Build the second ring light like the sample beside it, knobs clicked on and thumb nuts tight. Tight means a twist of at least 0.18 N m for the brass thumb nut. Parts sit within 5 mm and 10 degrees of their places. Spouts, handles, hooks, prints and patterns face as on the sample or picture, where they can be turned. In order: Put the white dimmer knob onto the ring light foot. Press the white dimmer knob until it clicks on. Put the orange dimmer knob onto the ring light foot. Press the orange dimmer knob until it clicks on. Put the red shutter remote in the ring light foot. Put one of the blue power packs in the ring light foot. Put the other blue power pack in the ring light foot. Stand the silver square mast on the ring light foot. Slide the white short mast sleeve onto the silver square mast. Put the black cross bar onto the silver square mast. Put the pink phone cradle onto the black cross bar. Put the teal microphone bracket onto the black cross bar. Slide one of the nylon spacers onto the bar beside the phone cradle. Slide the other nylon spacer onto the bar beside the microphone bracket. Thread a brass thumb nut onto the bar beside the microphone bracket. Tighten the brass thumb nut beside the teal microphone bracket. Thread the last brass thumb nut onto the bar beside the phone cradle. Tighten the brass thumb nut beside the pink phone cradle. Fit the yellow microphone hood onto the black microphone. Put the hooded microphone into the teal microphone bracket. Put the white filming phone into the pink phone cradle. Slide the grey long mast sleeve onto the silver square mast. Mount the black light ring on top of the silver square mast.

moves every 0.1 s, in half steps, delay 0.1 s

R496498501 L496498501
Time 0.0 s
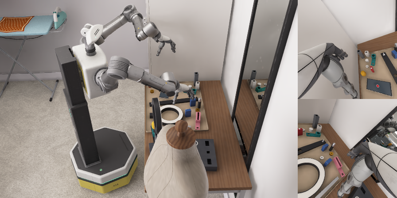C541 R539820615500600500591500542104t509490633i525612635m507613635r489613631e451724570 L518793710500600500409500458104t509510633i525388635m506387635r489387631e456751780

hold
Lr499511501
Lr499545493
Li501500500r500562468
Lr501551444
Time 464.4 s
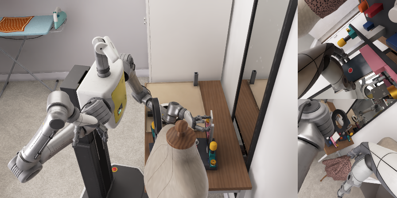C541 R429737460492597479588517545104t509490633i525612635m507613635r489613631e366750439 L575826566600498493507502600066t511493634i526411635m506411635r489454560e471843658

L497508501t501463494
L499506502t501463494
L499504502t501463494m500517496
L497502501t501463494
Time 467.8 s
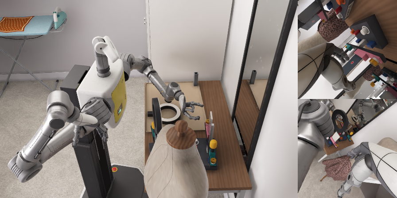C541 R429737461492597479588517545104t509490633i525612635m507613635r489613631e366750439 L563825596591505459541473587064t512489634i526409635m507407635r489457572e476804705

L491494580528530499500t502490501i500511500m500510500
L492496578525532500500t500497500i500505500m500505500
L491496573525532500500t500498500i500504500m500505500
L494494572526530499500t500498500m500502500
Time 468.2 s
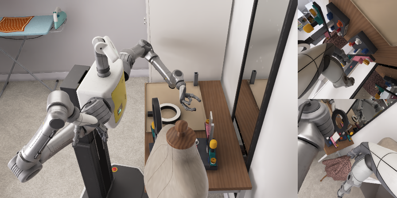C541 R429737461492597479588517545104t509490633i525612635m507613635r489613631e366750439 L560825611579515441559457569047t513481634i526418636m507417636r489457572e478780715

L494494570528530499500t501487498i499508499m500507498r500499498
L495494568527530501500t500499500i500501500m500502500r500499500
L495494568527530501500t500502500
L496494566525530500500t499505501r500500501
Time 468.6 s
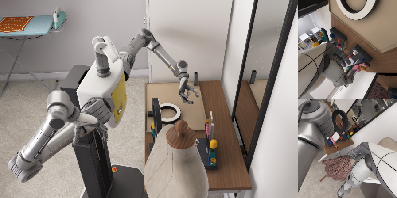C541 R429737461492597479588517545104t509490633i525612635m507613635r489613631e366750439 L559825625565527429571446545039t514477634i525422635m507420635r489456571e480763717

L496492566525530500500
L496492564528532499500i500499500
L499492563528532499500
L501492562527530501500
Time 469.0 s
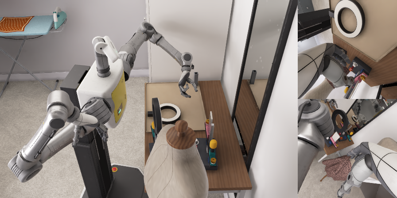C541 R429737461492597479588517545104t509490633i525612635m507613635r489613631e366750439 L557824638549541423578440518042t514479634i526420635m507420635r489456571e483753717

L503490563527530501500
L506492561527530501500
L508494562528530499500
L510496561528530499500
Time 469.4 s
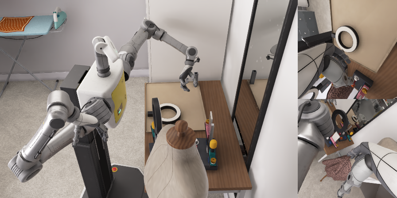C541 R429737461492597479588517545104t509490633i525612635m507613635r489613631e366750439 L558823651532556424579439489042t514479634i526420635m507420635r489456571e487750715

L513498560527532501500
L513500558527532501500
L515500558527530501500
L517500561528530499500
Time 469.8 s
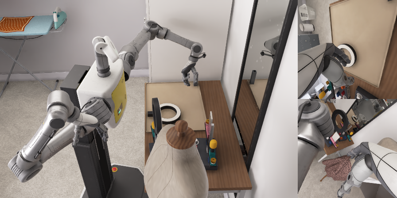C541 R429737461492597479588517545104t509490633i525612635m507613635r489613631e366750439 L560824664515570430573444461042t514479634i526420635m507420635r489456571e493751713

L515502558528530499500
L515504560528530499500
L517504561528530499500
L519504560528530499500
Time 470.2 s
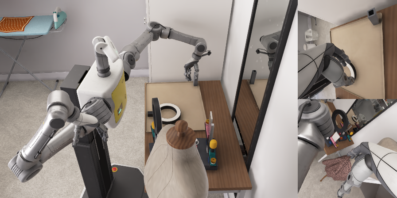C541 R429737461492597479588517545104t509490633i525612635m507613635r489613631e366750439 L563825678502582442562454436042t514479634i526420635m507420635r489456571e497751711

L519506560528530499500
L518506562528530499500
L519508566528532499500
L521508567528532499500
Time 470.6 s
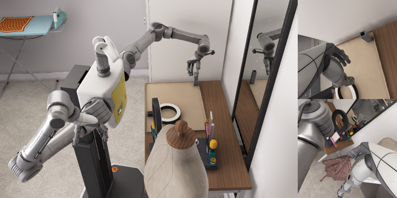C541 R429737461492597479588517545104t509490633i525612635m507613635r489613631e366750439 L567827692491591459545467417042t514479634i526420635m507420635r489456571e501751709

L520510569528530499500
L519512572530530500500
L520516575530530500500
L521520578528530499500
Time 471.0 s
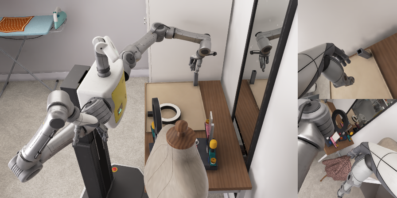C541 R429737461492597479588517545104t509490633i525612635m507613635r489613631e366750439 L571830708484597480526485405042t514479634i526420635m507420635r489456571e504751707

L520526575524528498500
L518528564522524499500
L511528542515516499500
L507522522510508497500
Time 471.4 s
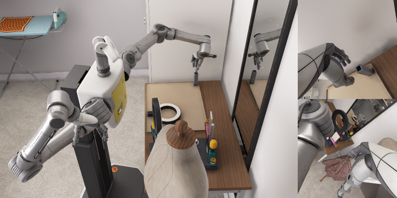C541 R429737461492597479588517545104t509490633i525612635m507613635r489613631e366750439 L575835722482598497510498400042t514479634i526420635m507420635r489456571e505754706

L501512509
hold
hold
hold
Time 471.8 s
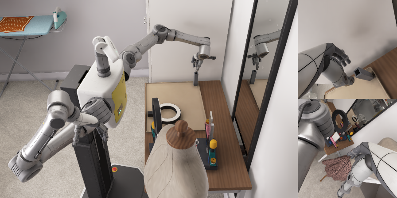C541 R429737461492597479588517545104t509490633i525612635m507613635r489613631e366750439 L575837723483599499508500400042t514479634i526420635m507420635r489456571e505755706

hold
L499500497
L498500495
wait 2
L498498499
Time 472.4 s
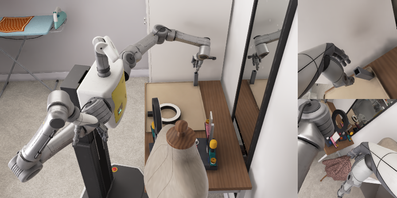C541 R429737461492597479588517545104t509490633i525612635m507613635r489613631e366750439 L575837722483599499508500400042t514479634i526420635m507420635r489456571e505755706

L500506500
L504516501
L506530502500502500500
L505540504
L501540503
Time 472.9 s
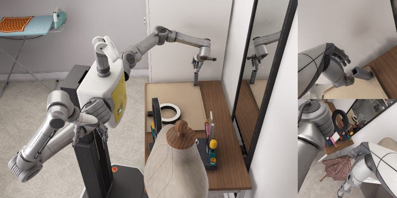C541 R429737461492597479588517545104t509490633i525612635m507613635r489613631e366750439 L576842723483598499508500400042t514479634i526420635m507420635r489456571e507759705

L498536499500500500500
L494526498
L492520497
hold
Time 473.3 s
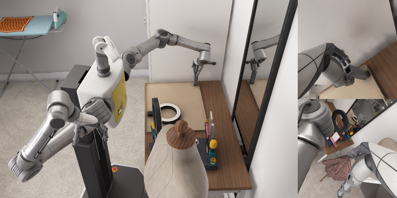C541 R429737461492597479588517545104t509490633i525612635m507613635r489613631e366750439 L576850723482598499508500400042t514479634i526420635m507420635r489456571e508762704

L498502499
hold
hold
Lt500498500i500502500m500502500
Lt501494500i500505500m500505500
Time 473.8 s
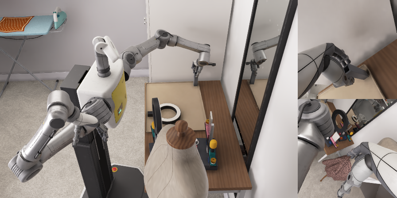C541 R429737461492597479588517545104t509490633i525612635m507613635r489613631e366750439 L576851723482598499508500400041t514478634i526420635m507420635r489456571e508762704

Li500505500m500505500
Lt501495500i500505500m500505500
Lt501496500i500505500m500505500
Lt501496500i500505500m500505500
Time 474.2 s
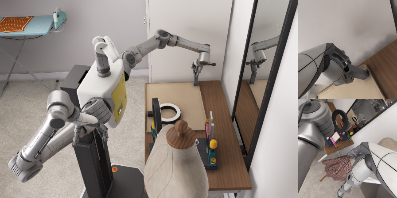C541 R429737461492597479588517545104t509490633i525612635m507613635r489613631e366750439 L576851723482598499508500400028t515471634i526427636m507427636r489456571e508762704

Lt501496500i500505500m500505500
Lt500500499i500501500m500501500
Lt501493498i499503499m500503498r500500499
Lt501485496i499506498m500506497r500500497
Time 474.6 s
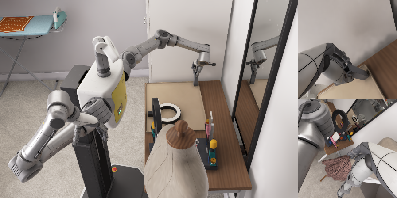C541 R429737461492597479588517545104t509490633i525612635m507613635r489613631e366750439 L576851723482598499508500400025t515471634i526430636m507430636r489456571e508762704

L498496499t502480494i499509497m500508496
L498486499t501482495r500500497
L496474499t501482495m499509497r500500497
L499458491500504500500t501482495r500500497
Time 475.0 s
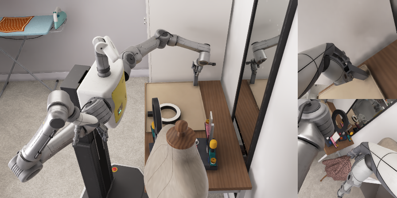C541 R429737461492597479588517545104t509490633i525612635m507613635r489613631e366750439 L576848723482598499507500400022t515469634i526430635m507430635r489456567e508761704

L501444479500510500500t501482495r500499497
L503434455500516500500t501482495m500508497r500499497
L507426432500522500500t501482495r500499497
L510428419500526500500t501482495r500499497
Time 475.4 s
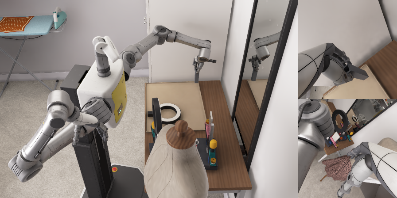C541 R429737461492597479588517545104t509490633i525612635m507613635r489613631e366750439 L577836715483598501496501400022t515469634i526430635m507430635r489455563e506753706

L512430413499530502500t501482495
L510434410499532502500t501482495r500499498
L511438408499534502500t501482495
L512440407498536499500t501482495
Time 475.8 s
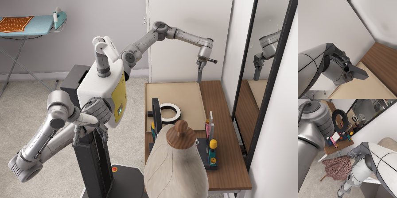C541 R429737461492597479588517545104t509490633i525612635m507613635r489613631e366750439 L580822696483598506474501404022t515469634i526430635m507430635r489454560e506747705

L513438405498536499500t501482495
L510438406499538502500t501482495
L509442408499538502500t501482495
L509442408499538502500t501482495
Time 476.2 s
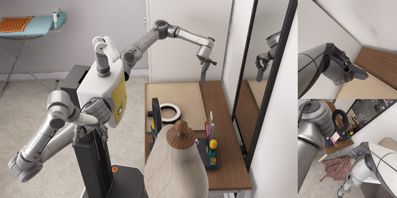C541 R429737461492597479588517545104t509490633i525612635m507613635r489613631e366750439 L582810677485598510448501414022t515469634i526430635m507430635r489454560e509744703

L509442410498538499500t501482495
L506442411498540499500t501482495
L504444412500540500500t501482495
L504442412499538502500t501482495
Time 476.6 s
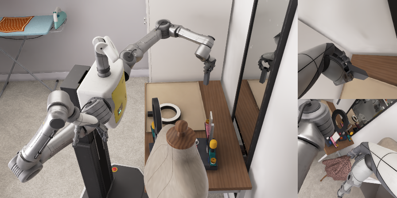C541 R429737461492597479588517545104t509490633i525612635m507613635r489613631e366750439 L584798658488598514426501433022t515469634i526430635m507430635r489454560e514741699

L504440412497538501500t501482495
L502440411498538499500t501482495
L500440411498538499500t501482495
L497440408500538500500t501482495
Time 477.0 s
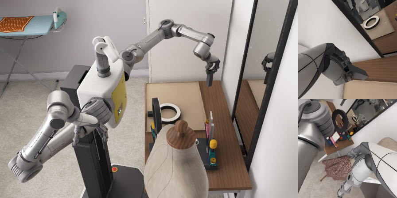C541 R429737461492597479588517545104t509490633i525612635m507613635r489613631e366750439 L585786639492598516410500456022t515469634i526430635m507430635r489454560e520739694

L495442405500538500500t501482495
L492450402500536500500t501482495
L491458399498534499500t501482495
L488466396498532499500t501482495
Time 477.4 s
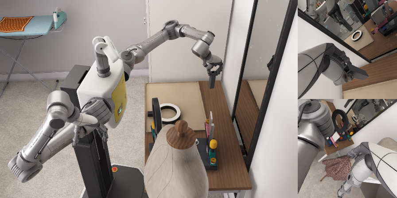C541 R429737460492597479588517545104t509490633i525612635m507613635r489613631e366750439 L585775618497598518402500481022t515469634i526430635m507430635r489454560e529736684

L486474395497530501500t501482495
L482482394499528502500t501482495
L482486394500526500500t501482495
L483492392498520499500t501482495
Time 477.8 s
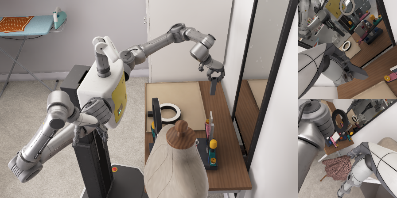C541 R429737460492597479588517545104t509490633i525612635m507613635r489613631e366750439 L582771595500598519400500502022t515469634i526430635m507430635r489454560e538735671

L483496392498514499500t501482495e539484414
L480502393t501482495e534474410
L478504395t501482495e528464404
L480508395t501482495e524470402
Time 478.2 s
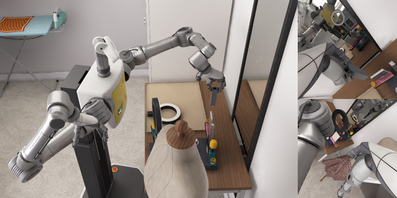C541 R429737460492597479588517545104t509490633i525612635m507613635r489613631e365750439 L578771572501598518400500508022t515469634i526430635m507430635r489454560e545730652

L481510398t501482495
L483516409t501482495
L487522428t501482495
L491524454t501482495
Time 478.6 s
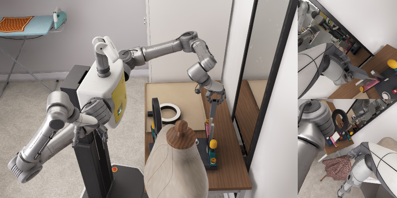C541 R429737460492597479588517545104t509490633i525612635m507613635r489613631e365750439 L575775552501598518400500507022t515469634i526430635m507430635r489454560e549729633

L493520478t501482495
L496512494t500482495
Lt500482495
Lt500482495
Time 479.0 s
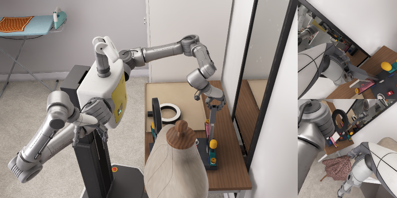C541 R429737460492597479588517545104t509490633i525612635m507613635r489613631e365750439 L575778549501598518400500508022t515469634i526430635m507430635r489454560e550731630

Lt500482495
Lt500482495
Lt500482495
L498498506t500482495
Lt500482495
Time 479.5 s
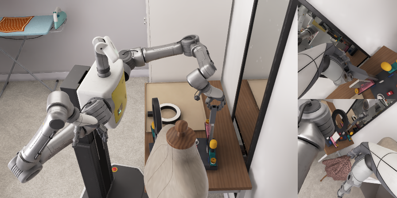C541 R429737460492597479588517545104t509490633i525612635m507613635r489613631e365750439 L575778549501598518400500508022t515469634i526430635m507430635r489454560e550731630

L498496506t500482495
Lt500482495
Lt500482495
Lt500482495
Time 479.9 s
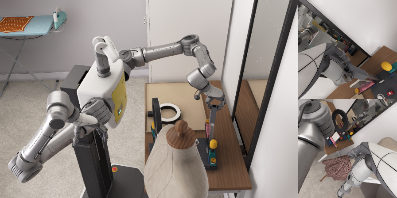C541 R429737460492597479588517545104t509490633i525612635m507613635r489613631e365750439 L575778549501598518400500508022t515469634i526430635m507430635r489454560e550731630

L499500504t500482495
L499502504t500482495
L501504504t500482495
L501504503t500482495
L501506503498500499500t500482495
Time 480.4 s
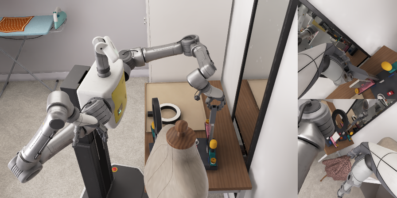C541 R429737460492597479588517545104t509490633i525612635m507613635r489613631e365750439 L575779550501598518400500508022t515469634i526430635m507430635r489454560e550731630

L501508504t500482495
L502508505t500482495
L502508505t500482495
L501508504498500499500t500482495
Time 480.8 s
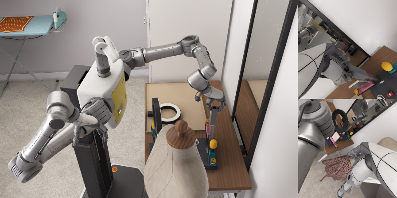C541 R429737460492597479588517545104t509490633i525612635m507613635r489613631e365750439 L576781550502599517400500508022t515469634i526430635m507430635r489454560e550733631

L501508504t500482495
L501510504t500482495
L499510504t500482495
L497510501t500482495
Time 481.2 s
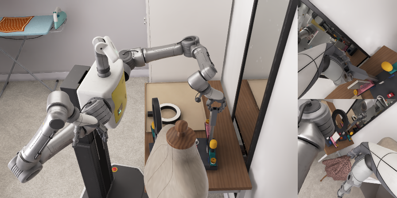C541 R429737460492597479588517545104t509490633i525612635m507613635r489613631e365750439 L576783550502599516400500508022t515469634i526430635m507430635r489454560e550734631

L499508502t500482495
L499508504t500482495
L499508504t500482495
L497506503t500482495
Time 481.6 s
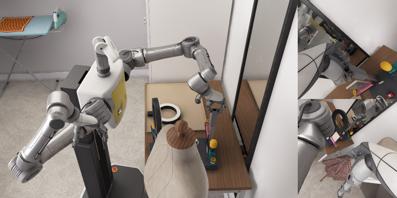C541 R429737460492597479588517545104t509490633i525612635m507613635r489613631e365750439 L576786550502599516400501508022t515469634i526430635m507430635r489454560e550735631

L497504501t500482495
L497502501t500482495
L499500504t500482495
Lt500482495
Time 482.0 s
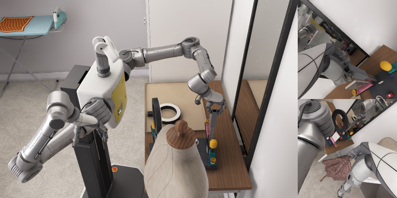C541 R429737460492597479588517545104t509490633i525612635m507613635r489613631e365750439 L576787550502599517400501508022t515469634i526430635m507430635r489454560e550736631

Lt500482495
Lt500482495
L497504501t500482495
L497516501t500482495
L497534501t500482495
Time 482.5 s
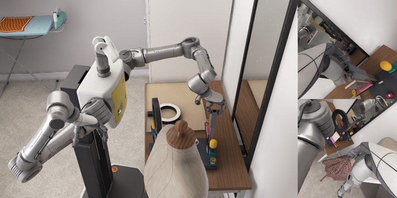C541 R429737460492597479588517545104t509490633i525612635m507613635r489613631e365750439 L576788550502599517400501508022t515469634i526430635m507430635r489454560e550736631

L499552504t500482495
L499566504t500482495
L497572501498498499500t500482495
L496572501t500482495e504552495
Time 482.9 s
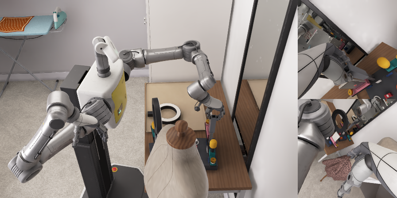C541 R429737460492597479588517545104t509490633i525612635m507613635r489613631e365750439 L576801550502599516400501507022t515469634i526430635m507430635r489454560e551743631

L497572501t500482495
L497568503500500500500t500482495
L497562503t500482495
L497546501t500482495
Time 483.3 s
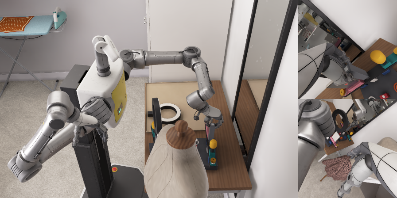C541 R429737460492597479588517545104t509490633i525612635m507613635r489613631e365750440 L576816550501599516400500507022t515469634i526430635m507430635r489454560e551753630

L497534501t500482495
L497522501t500482495
L499516502t500482495
L499510504t500482495
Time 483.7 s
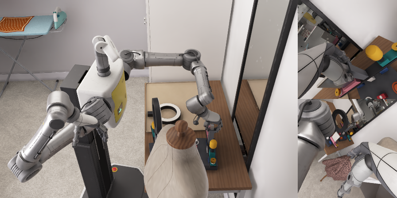C541 R429737460492597479588517545104t509490633i525612635m507613635r489613631e365749440 L576822549502599516400501507022t515469634i526430635m507430635r489454560e551756630

Lt500482495
Lt500482495
Lt500482495
Lt499482495
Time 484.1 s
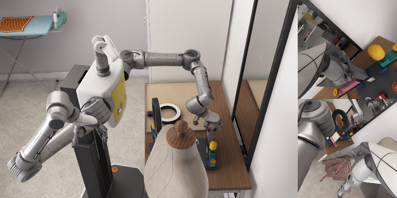C541 R429737460492597479588517545104t509490633i525612635m507613635r489613631e365749440 L576822549502599516400501507022t515469634i526430635m507430635r489454560e551756630

Lt499482495
L499498502t499482495
Lt499482495
Lt499482495
Lt499482495
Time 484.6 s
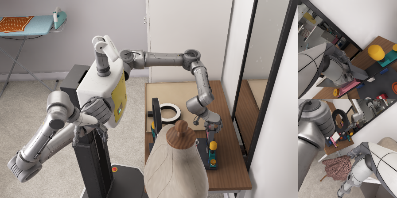C541 R429737460492597479588517545104t509490633i525612635m507613635r489613631e365749440 L576822549502599516400500507022t515469634i526430635m507430635r489454560e551756629

Lt499482495
Lt499482495
L499498502t499482495
Lt499482495
Lt499482495
L497500503t500491498i500504499m500504499
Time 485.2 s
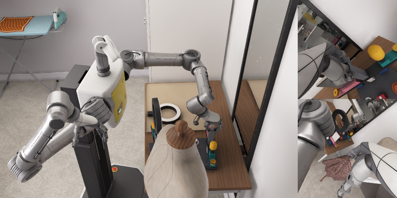C541 R429737460492597479588517545104t509490633i525612635m507613635r489613631e365749440 L576822549502599516400500507022t515469634i526430635m507430635r489454560e551756629

L496504505t500499500i500501500m500501500
L498506506t500501500i500499500m500499500
hold
Lt500501500i500499500m500499500
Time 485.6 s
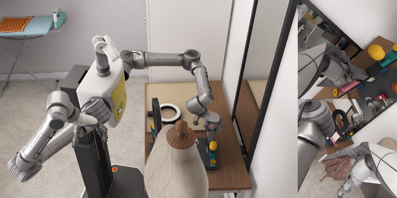C541 R429737460492597479588517545104t509490633i525612635m507613635r489613631e365749440 L576822550502599516400501507026t515471634i526429635m507429635r489454560e551756630

Li500499500m500499500
Lt499504500i500495500m500494500r500500501
Lt499505500i500494500m500494500r500502505
Lr500503507
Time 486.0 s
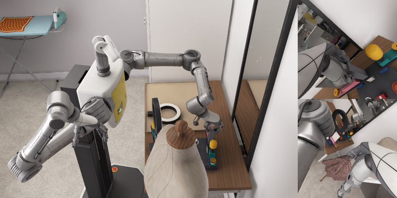C541 R429737460492597479588517545104t509490633i525612635m507613635r489613631e365749440 L576823550502599516400501507034t514475634i526424635m507424635r489454562e551756630

Lr500502507
Lr500501505
Lr500500504
hold
